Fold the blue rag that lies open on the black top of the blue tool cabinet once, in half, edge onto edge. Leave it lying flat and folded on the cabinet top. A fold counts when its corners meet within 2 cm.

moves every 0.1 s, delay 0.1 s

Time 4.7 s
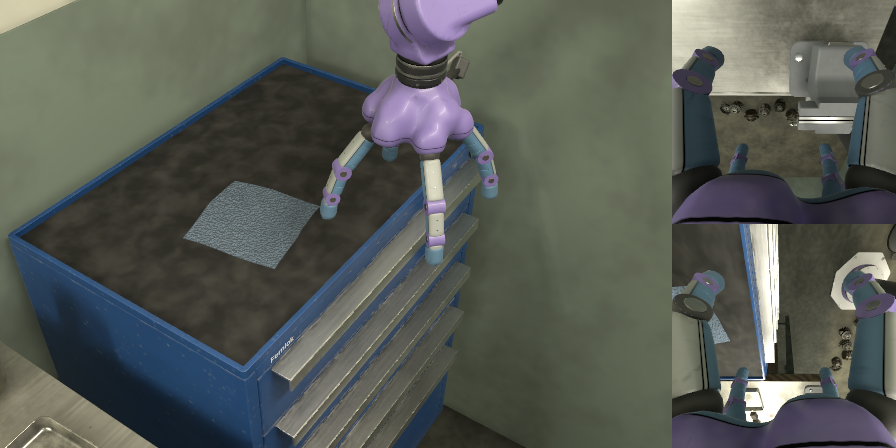C540 R526657447500600500518500402195t500390679i609500679m500609679r391500679 L483667297500600500482500598195t500610679i610500679m500390679r390500679

hold
Ri503500499r497500499
Ri513500494r487500494
Ri523500489r477500489
Ri526500486r474500486
Ri521500486r479500486
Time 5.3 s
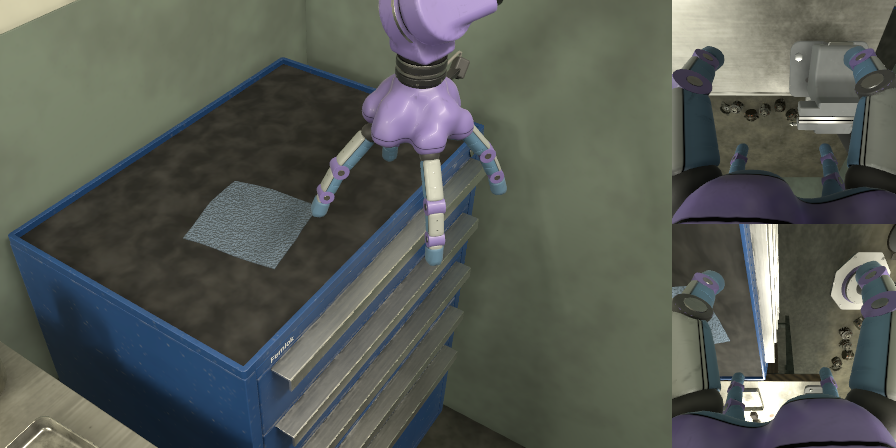C540 R526657447500600500518500402195t500390679i627500672m500609679r373500672 L483667297500600500482500598195t500610679i610500679m500390679r390500679

Ri514500489r486500489
Ri509500493r491500493
hold
Rt500501500m500499500
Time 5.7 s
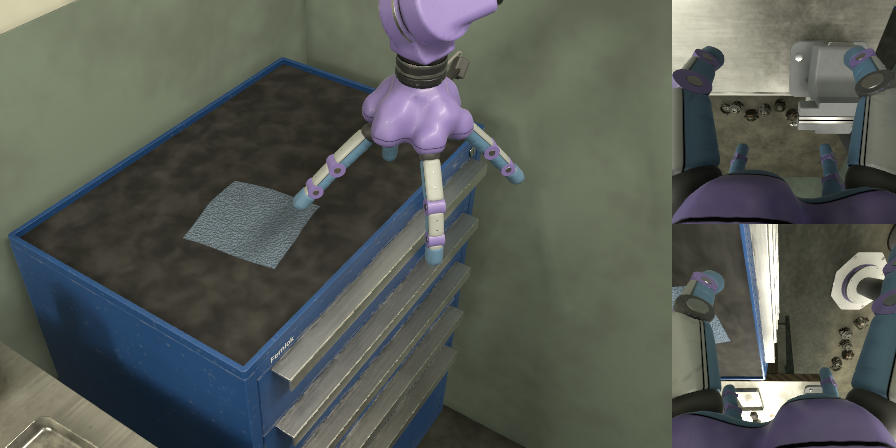C540 R526657447500600500518500402195t500390679i646500658m500609679r354500658 L483667297500600500482500598195t500610679i610500679m500390679r390500679

R500498509501497501500t500512500m500488500
R499496524501492502500
R498496533501489502500t500510500m500489500
R497498534502488502500t500506499m500490499
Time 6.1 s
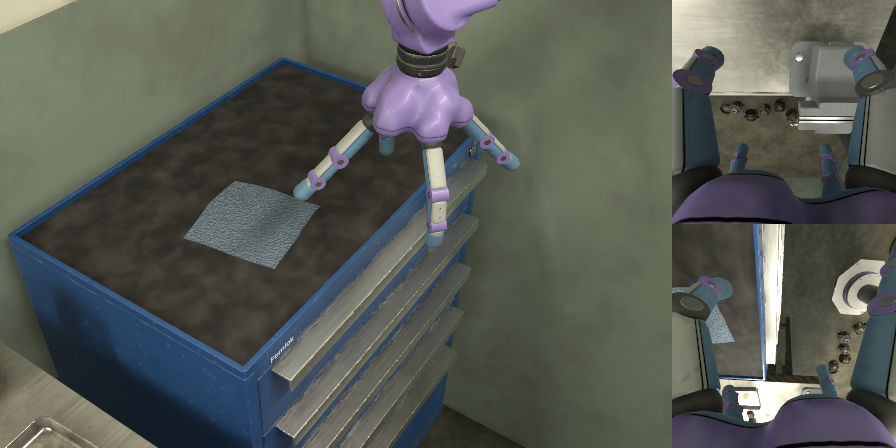C540 R526656454498600501526501403176t500402679i645500659m500598679r355500659 L483667297500600500482500598195t500610679i610500679m500390679r390500679

R497500532504488502500t500505500m500489500
R497502530504488502500t500506500m500489500
R494505525503489503500t500507500m500488500
R490506518503490504500t500508500m500489500
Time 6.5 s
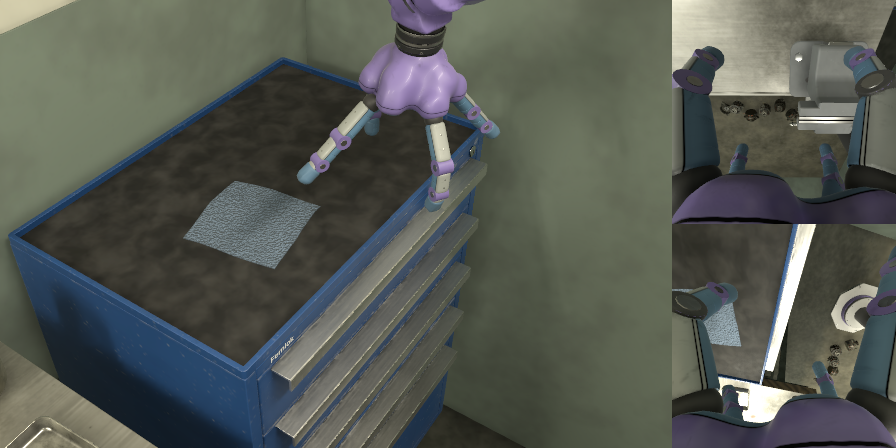C540 R525656467494600504542506410156t500409679i645500659m500585679r355500659 L483667297500600500482500598195t500610679i610500679m500390679r390500679

R491505510502493503500t500508500m500489500
R496502504t500508500m500488500
R495502504501498501500t500508500m500488500
R490504505501495502500t500508500m500488500
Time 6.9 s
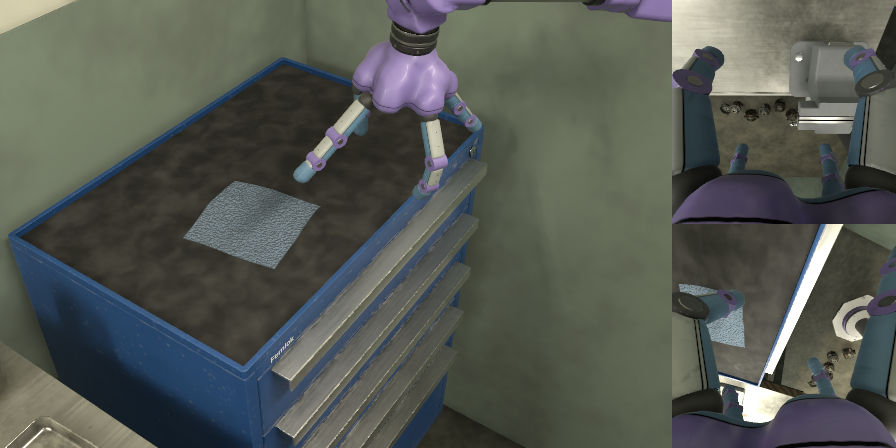C540 R522658471490599505550509414132t500419679i645500659m500571679r355500659 L483667297500600500482500598195t500610679i610500679m500390679r390500679

R486507506501493503500t500508500m500488500
R483508504502492503500t500508500m500488500
R483508502502492503500t500511500m500488500
R483508500502492503500t500512500m500488500
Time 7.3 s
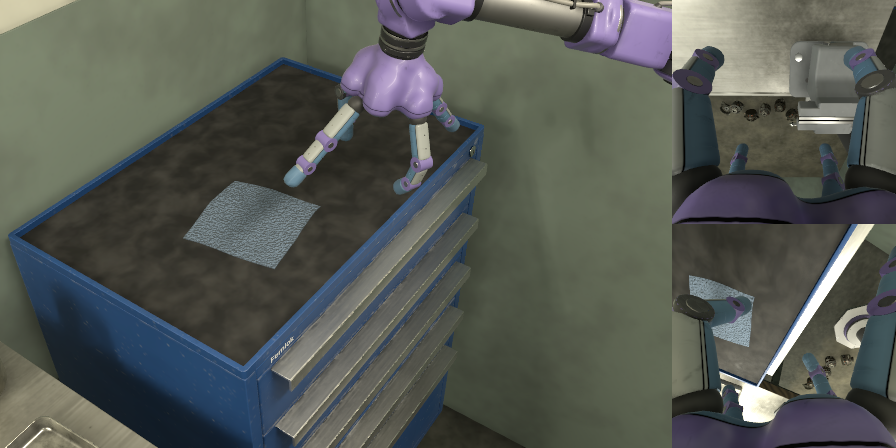C540 R516660474486599505558513420107t500430679i645500659m500557679r355500659 L482667297500600500482500598195t500610679i610500679m500390679r390500679

R482508497503491503500t500512500m500487500
R480507494503491502500t500512500m500487500
R480506491503491502500t500512500m500487500
R479506488503491502500t500512500m500487500
